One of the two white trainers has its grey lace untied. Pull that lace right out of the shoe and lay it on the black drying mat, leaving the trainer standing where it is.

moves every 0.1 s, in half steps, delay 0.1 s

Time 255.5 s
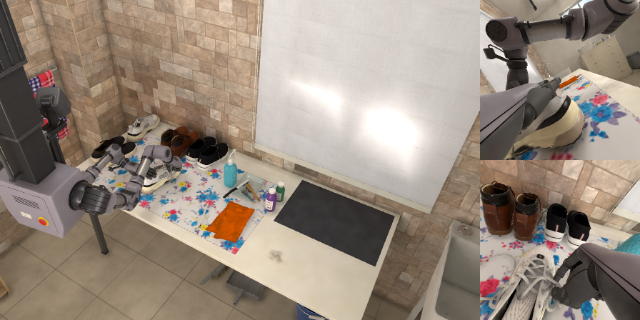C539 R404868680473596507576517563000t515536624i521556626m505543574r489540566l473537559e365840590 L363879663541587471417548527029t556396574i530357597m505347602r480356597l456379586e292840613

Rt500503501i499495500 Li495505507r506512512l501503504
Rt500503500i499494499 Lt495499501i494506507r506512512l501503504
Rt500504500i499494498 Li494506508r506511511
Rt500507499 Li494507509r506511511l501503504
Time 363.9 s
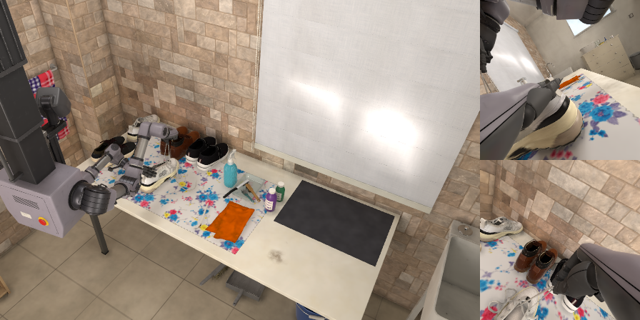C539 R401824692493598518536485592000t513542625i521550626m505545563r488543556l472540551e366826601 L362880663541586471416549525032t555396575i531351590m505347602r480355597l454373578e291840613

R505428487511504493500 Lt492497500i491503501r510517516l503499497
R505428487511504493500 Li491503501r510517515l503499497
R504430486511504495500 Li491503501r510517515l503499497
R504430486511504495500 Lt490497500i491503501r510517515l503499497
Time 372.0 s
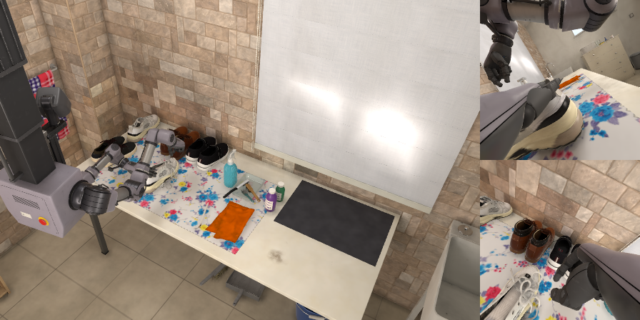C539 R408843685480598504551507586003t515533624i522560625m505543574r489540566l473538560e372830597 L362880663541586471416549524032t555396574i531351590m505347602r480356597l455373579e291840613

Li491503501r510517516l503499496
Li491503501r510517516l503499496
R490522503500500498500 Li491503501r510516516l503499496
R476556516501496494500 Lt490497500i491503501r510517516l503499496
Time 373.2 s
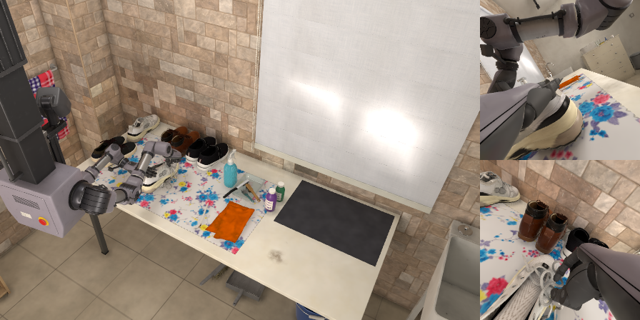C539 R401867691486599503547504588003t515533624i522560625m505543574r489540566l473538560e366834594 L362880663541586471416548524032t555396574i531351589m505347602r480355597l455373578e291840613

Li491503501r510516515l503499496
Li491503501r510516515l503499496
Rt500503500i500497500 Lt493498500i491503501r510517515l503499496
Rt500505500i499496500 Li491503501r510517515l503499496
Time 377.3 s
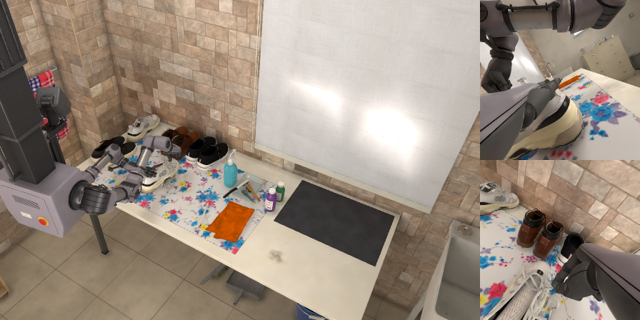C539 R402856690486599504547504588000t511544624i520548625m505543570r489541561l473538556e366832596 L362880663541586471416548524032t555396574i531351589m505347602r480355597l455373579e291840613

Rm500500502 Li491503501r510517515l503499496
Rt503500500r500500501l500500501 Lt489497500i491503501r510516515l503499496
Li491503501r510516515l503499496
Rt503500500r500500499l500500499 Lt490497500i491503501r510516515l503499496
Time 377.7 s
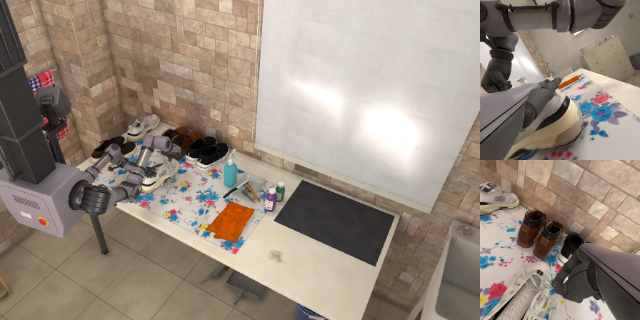C539 R402856690486599504547504588000t511544623i520548625m505543573r489540565l473538559e366832596 L362880663541586471416548525032t556396574i531351589m505347602r480356598l455373579e291840613

Rm500500499 Lt492498500i491503501r510516515l503499496
Li491503501r510516515l503499496
Rt503499500 Li491503501r510516515l503499496
Lt491497500i491503501r510516515l503499496
Rt502499500 Lt492497500i491503501r510516515l503499496
Rt502500499i500501500m500500499r500501499l500500499 Lt491497500i491503501r510516515l503499496
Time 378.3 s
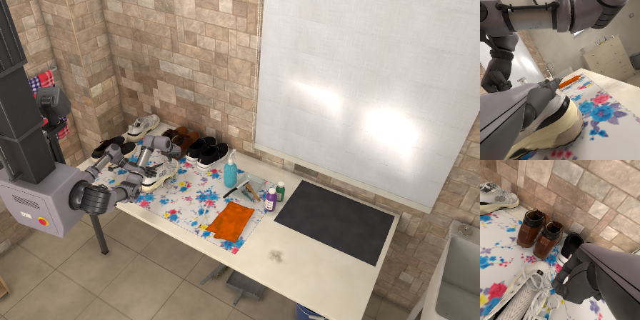C539 R402856690486599504547504588000t510544623i520547625m505543572r489540564l473538558e366832596 L362880663541586471416548524032t555396574i531351589m505347602r480355597l455373579e291840613

Rt502501499m500500498r500501498l500500498 Lt492498501i491503501r510516515l503499496
R501502494m500500498 Li491503501r510516515l503499496
R517498490500504500500t502496500i500507502m500500499l500500499 Li491503501r510516515l503499496
R538494484500506500500t501488501i502515503m500500502r500499502l500500502 Li491503501r510516515l503499496
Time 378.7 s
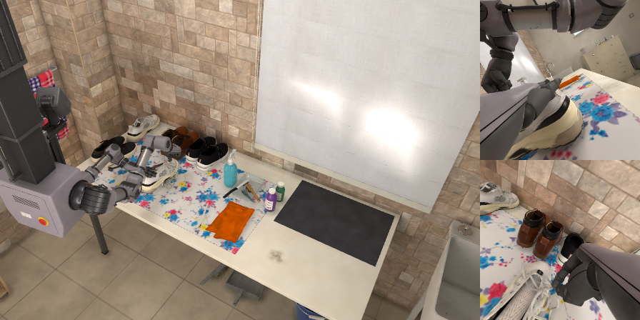C539 R402856690486599504547504588000t510544622i520547624m505543570r489541563l473538556e366832596 L362880663541586471416548524032t555396575i531351589m505347602r480355597l455373578e291840613

R549490479500508500500t500482501i502521503m500500504r500499503l500500503 Li491503501r510517515l503499496
R547490479500506500500t501485501i501515501r500499503 Lt492497499i491503501r510517515l503499496
R528494485500504500500t502492501i501507500r500500502 Li491503501r510516515l503499496
Rt503498501i500501499 Li491503501r510516515l503499496
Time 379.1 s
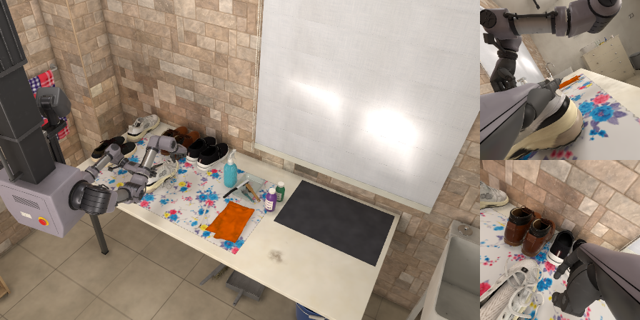C539 R411854687486599505552503586013t511527623i522567627m505543574r489540565l473538559e372832595 L362880663541586471416549524032t555396575i531351590m505347602r480356598l455373578e291840613

Li491503501r510516515l503499496
Ri500499499 Li491503501r510516515l503499496
Rt501501500 Li491503501r510516515l503499496
Li491503501r510516515l503499496
R498504496t501499500 Li491503501r510516515l503499496
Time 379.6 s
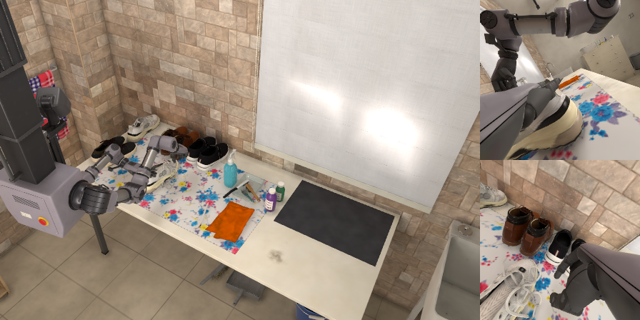C539 R412853687486599505552503585013t514527624i522566626m505543574r489540566l473538559e372832595 L362880663541586471416549524032t555396574i531351590m505347602r480355597l455373578e291840613

R496516498498504500500t501503501i500495500 Lt493498500i491503501r510516515l503499496
R492532499498512500500 Li491503501r510516515l503499497
R488544501500516500500t501504500 Li491503501r510516515l503499497
R488548501500516498500i500497499 Li491503501r510516515l503499496
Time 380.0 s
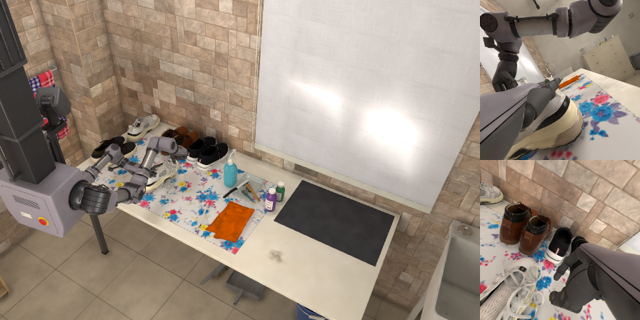C539 R411857688486599505556504582009t515529625i522562626m505543574r489540566l473538559e371833595 L362880663541586471416549524032t555396574i531351590m505347602r480355597l455373579e291840613

R488550503500516498500t501507498i500493498m500500498r500500499l500500499 Lt492497500i491503501r510517515l503499496
R488546503500516500500t500501500i500500501m500501500r500500499l500499500 Li491503501r510517515l503499496
R492534499500512500500t500502500i500498500m500500499 Lt492498500i491503501r510517515l503499496
Rt499498501i500504501m500500501r500500501 Lt493498500i491502500r510516515l503499496
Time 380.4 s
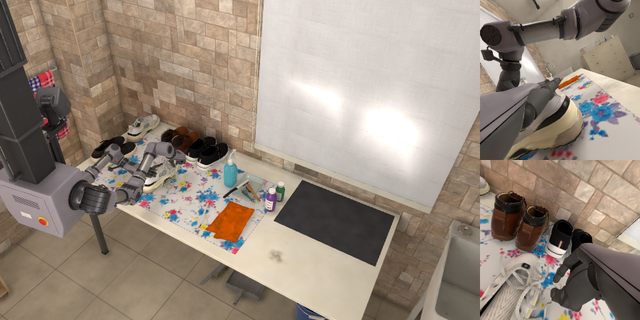C539 R409866689487599506565504576003t515533624i521558625m505544573r489540565l473538559e368835594 L362880663541586471416549525032t556396574i531351590m505347602r480355597l455373579e291840613

Ri500502500r500500501 Li491502500r510516515l503499496
R498502496 Lt493498500i491502500r510516515l503499496
Li491503501r510516515l503499496
R498510498 Li491503501r510517516l503499496
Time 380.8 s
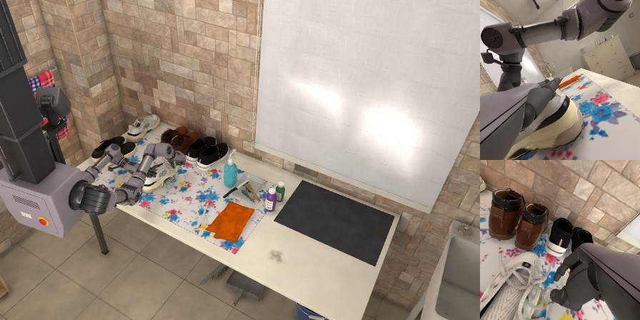C539 R409867689488599507566503575006t515532624i522561626m505544574r489540566l473537559e367835594 L362880663541586471416548524032t555396574i531351589m505347602r480355597l455373579e291840613

R498520500498498500500 Lt492498501i491503501r510517516l503499496
R498528498 Li491503501r510517516l503499496
R498530496 Lt491497500i491503501r510517515l503499496
R499532494 Lt492497500i491503501r510517515l503499496
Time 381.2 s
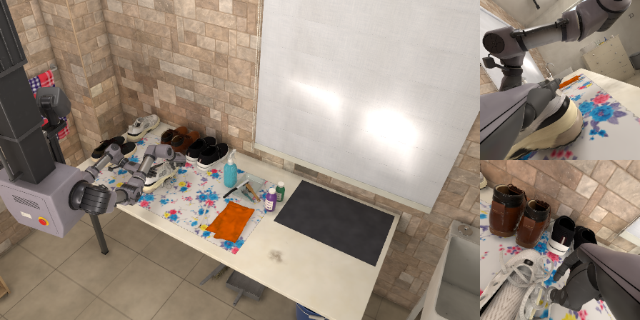C539 R409872690488599506566504575006t515532624i522561626m505544574r489540566l473537559e367835594 L362880663541586471416548524032t555396575i531351590m505347602r480355598l455373579e291840613

R499532494 Li491503501r510517515l503499496
R499522494 Li491503500r510516515l503499496
Lt493498500i491502500r510516515l503499496
R498504496 Lt490497500i491502500r510516515l503499496
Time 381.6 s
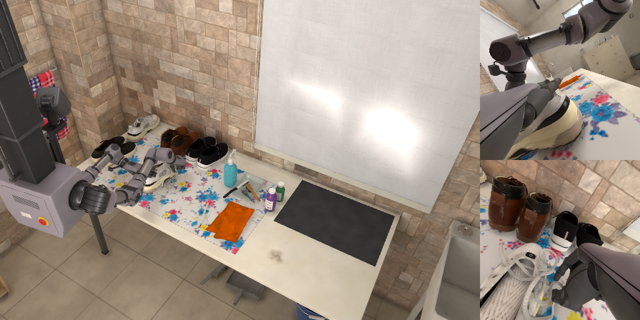C539 R409876690488599506566504575006t515532624i522561626m505544574r489540566l473537559e367836593 L362880663541586471416549524032t556396575i531351589m505347602r480355597l455373579e291840613

Lt491497499i491503501r510517515l503499496
Lt492497499i491503501r510517516l503499496
Rt500501500i500499500 Li491503501r510517516l503499496
Rt500505500i499495500 Lt493498500i491502500r510516515l503499496
Rt500506500 Li491503501r510517515l503499496
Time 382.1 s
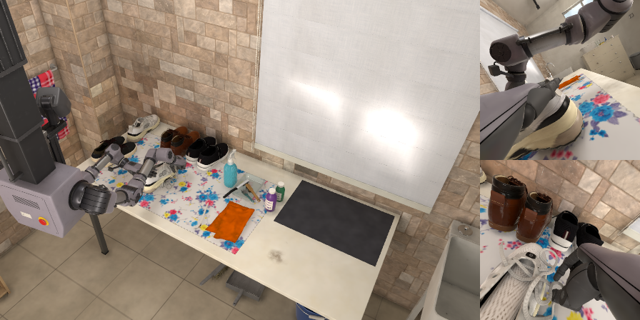C539 R409876690488599506566504575005t515532624i522560626m505544574r489540566l473537559e367836593 L362880663541586471416548524032t555396574i531351589m505347602r480355597l455373578e291840613

Ri499494500 Li491503501r510517515l503499496
R498502496t500505500i499494500 Li491503501r510517515l503499496
Rt500505500i499494500 Lt492498500i491503501r510516515l503499496
Rt500505500 Li491503501r510516515l503499496
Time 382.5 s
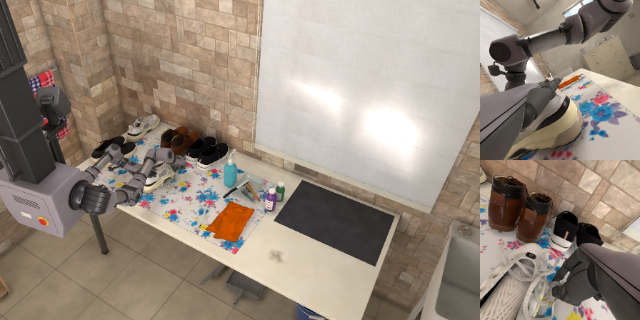C539 R409876690488599506566504575000t515539625i521552626m505544574r489540566l473537559e367836593 L362880663541586471416548524032t555396574i531351589m505347602r480355597l455373578e291840613

Rt501503499i500495498 Li491503501r510516515l503499496
Rt501508497i499489496m500500498r500500498l500501499 Lt494498501i491503501r510517515l503499497
Rt502514494i499484493m500500497r500500497l500500497 Lt496499501i491503501r510517516l503499497
Rt502517493i498481492m500500497r500500497 Lt495499500i491503501r510517516l503499497
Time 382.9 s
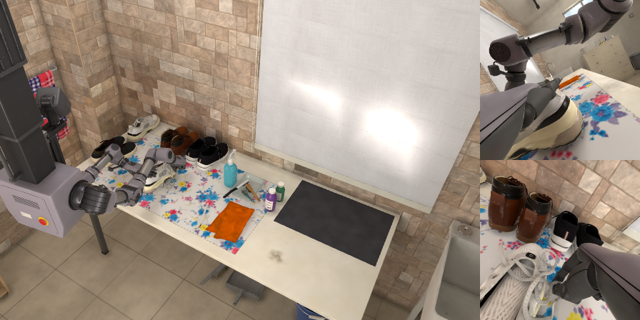C539 R409876690488599506566504575000t514541624i521549625m505544572r489540565l473538558e367836593 L362880663541586471416548524032t555396575i531351590m505347602r480355597l455373579e291840613

Rm500500497r500500497l500500498 Li491503501r510516515l503499496
Rm500500497r500500497l500500498 Li491503501r510517515l503499496
Rt505517494i499483492m500500497r500500497l500500498 Lt497499500i491503500r510517515l503499496
Rm500500497r500500497l500500498 Lt499500500i491502500r510517515l503499496
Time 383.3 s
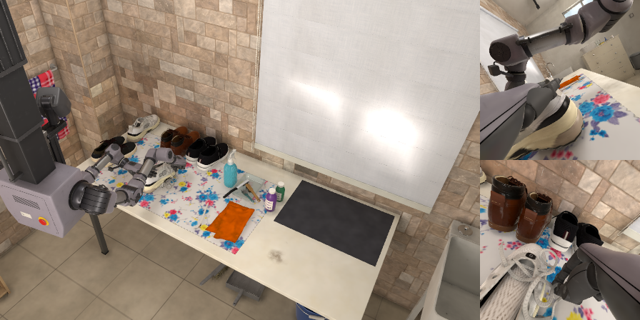C539 R409876690488599506566504575000t512542624i520547624m505544569r489540561l473537555e367836593 L362879663541586471416548524032t555396574i531351590m505347602r480356598l455373579e291840613

R499498494t505518494m500500497r500501497l500501498 Li491502500r510516515l503498496
R499482494m500500497l500501498 Lt499500500i491502500r510516515l503498496
R499464492500502502500m500500497r500501498l500501498 Lt500499500i491502500r510516515l503498496
R499456492t505518493m500500497r500501498l500501498 Lt501500500i491503501r511517515l503499496
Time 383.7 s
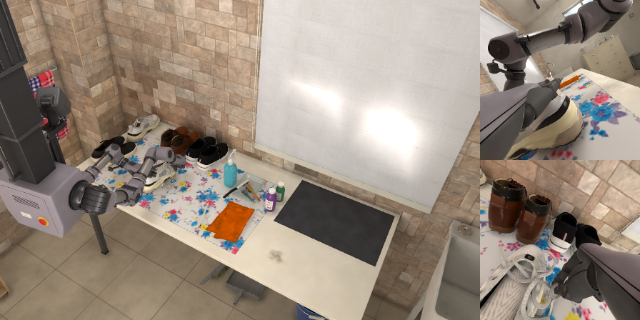C539 R409872689487599506566504575000t511543624i520546624m505544565r488541558l473538553e367835593 L362880663541586471416548524033t556397574i531351589m505347602r480355597l455373578e291840613

R497454492500500500500m500501498 Lt498499500i491503501r511517515l503499496
R493452493502498498500r500501499l500501499 Lt495499500i491503501r511517515l503499496
R491450493502496498500r500501499l500501499 Li491503501r510516515l503499497
R491448493502494498500 Lt497499500i491502500r510516515l503499497
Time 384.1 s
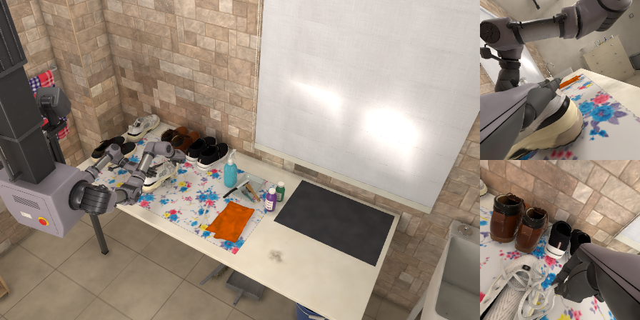C539 R408861689488599508565502576000t511543624i520546624m505545563r488542556l472540551e366834594 L362880663541586471416549524032t555396574i531351590m505347602r480355597l455373578e291840613

R490454495502496498500 Lt499499500i491502500r510516515l503499497
R492474495502498498500 Li491503501r511516516l503499496
R496492496 Lt497499500i491503501r511516516l503499496
Lt495499500i491503501r511517516l503499496
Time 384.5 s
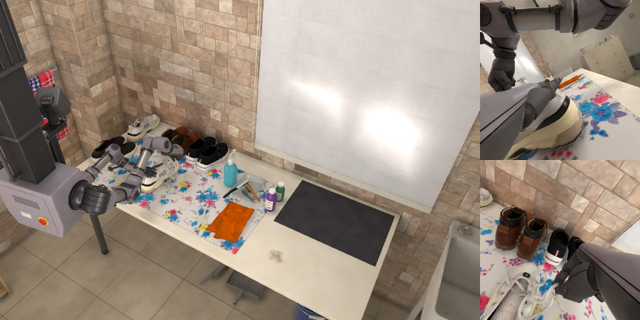C539 R407855689489599509564500577000t510544623i520545624m505545563r488543556l472540551e365834595 L362880663541586471416548525032t556396574i531351589m505347602r480355597l455373579e291840613

Li491503501r511515514l503499496
Lt495499500i491503501r511515515l503499496
Lt496499500i491502500r510515514l503499496
Lt495498500i491502500r511517515l503499496
Lt496498500i491503501r511518515l503499496
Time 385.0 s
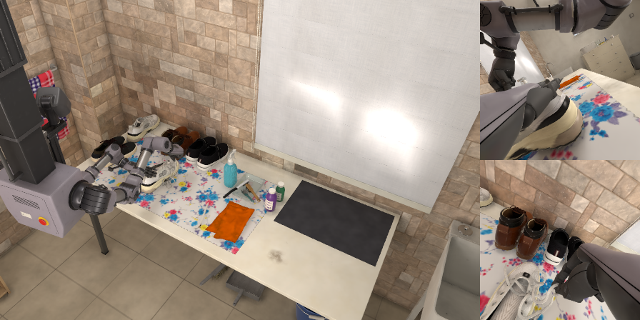C539 R407855689489599509564500577000t510544623i520545624m505545563r488543556l472540551e365834595 L362880663541586471416548524033t555396574i531351589m505347602r480355598l455373579e291840613

Lt495498500i491503501r510516514l503499496
R494474495502496498500 Li491503500r510516515l503499496
R490434497504490496500 Lt495499500i491502500r510516515l503499496
R486404500507486495500 Li491503501r511516515l503499496
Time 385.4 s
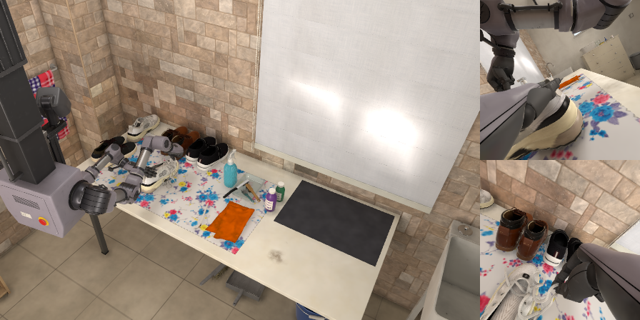C539 R406848689490599511561498579000t510545623i520545624m505545563r488543556l472540551e365833596 L362880663541586471416548524032t555396574i531351589m505347602r480355597l455373578e291840613

R486398500507486495500 Li491503501r511516515l503499496
R486404498507486495500 Lt496499500i491503501r511516515l503499496
R488406497507486495500 Lt495498500i491503501r511516515l503499496
R491406493509488493500 Li491503501r511516515l503499496
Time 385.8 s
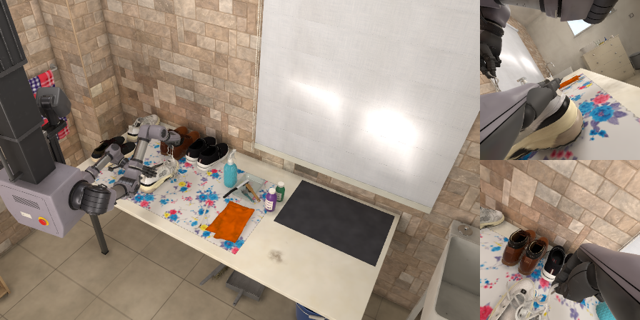C539 R404830690493599515554491584000t510545623i520545624m505545563r488543556l472540551e365828599 L362880663541586471416548524033t555396574i531351589m505347602r480355597l455373578e291840613

R493406491513490491500 Li491503501r511516515l503499496
R495412489513492491500 Li491503501r511516515l503499496
R495410489513492491500 Li491503501r511517515l503499496
R497416490513494491500 Li491503501r511517515l503499497
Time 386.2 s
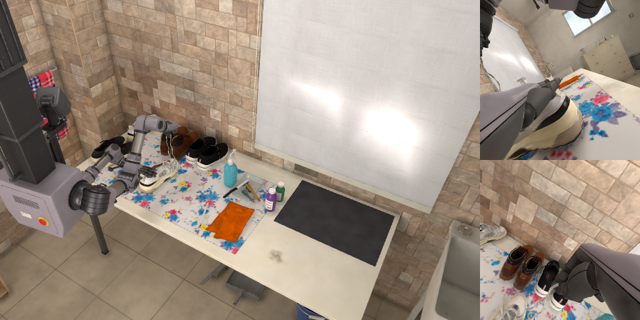C539 R403808689498597524546479586000t510545623i520545624m505545563r488543556l472540551e365821604 L362880663541586471416548524032t555396574i531351589m505347602r480355597l455373578e291840613

R499420490513494491500 Li491503501r511517515l503499497
R502412486513498491500 Li491503501r511517516l503499497
R506416485513502491500 Li491503501r511517516l503499497
R506424485513502491500 Li491503501r511517516l503499497
